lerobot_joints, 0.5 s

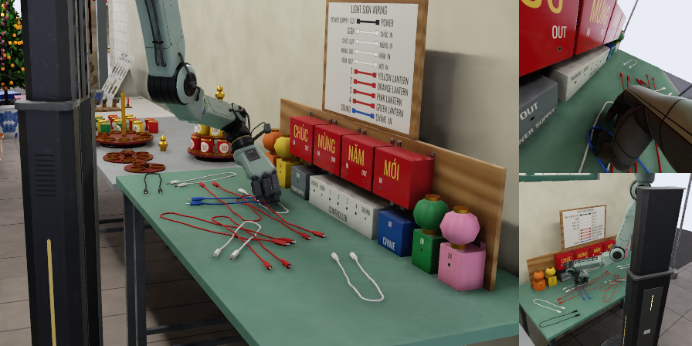R joints -65 10 64 -35 -94 142, 374 297 9, 23 8 -97, 36 -93 0, 9, tips 22 37 129, 24 76 131, 8 52 90, -13 48 79. Torso joints 834. Base. Camera 313 -1598 546, 1 97 -23, 100 -1 2
{"j1.pos": -65.0, "j2.pos": 10.0, "j3.pos": 64.3, "j4.pos": -34.8, "j5.pos": -93.5, "j6.pos": 142.5, "grip.pos": 7, "thumb_x.pos": 22.4, "thumb_y.pos": 36.6, "thumb_z.pos": 128.9, "index_x.pos": 23.8, "index_y.pos": 76.4, "index_z.pos": 130.9, "middle_x.pos": 7.9, "middle_y.pos": 52.2, "middle_z.pos": 90.0, "ring_x.pos": -13.5, "ring_y.pos": 48.2, "ring_z.pos": 79.4, "t1.pos": 834.0, "forward.pos": 0.0, "left.pos": 0.0, "turn_left.pos": 0.0}

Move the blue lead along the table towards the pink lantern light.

{"j1.pos": -64.8, "j2.pos": 11.1, "j3.pos": 60.9, "j4.pos": -34.8, "j5.pos": -91.3, "j6.pos": 143.7, "grip.pos": 7, "thumb_x.pos": 22.4, "thumb_y.pos": 36.4, "thumb_z.pos": 129.0, "index_x.pos": 23.8, "index_y.pos": 76.6, "index_z.pos": 131.0, "middle_x.pos": 7.9, "middle_y.pos": 52.3, "middle_z.pos": 90.4, "ring_x.pos": -13.5, "ring_y.pos": 48.1, "ring_z.pos": 79.4, "t1.pos": 834.0, "forward.pos": 0.0, "left.pos": 0.0, "turn_left.pos": 0.0}
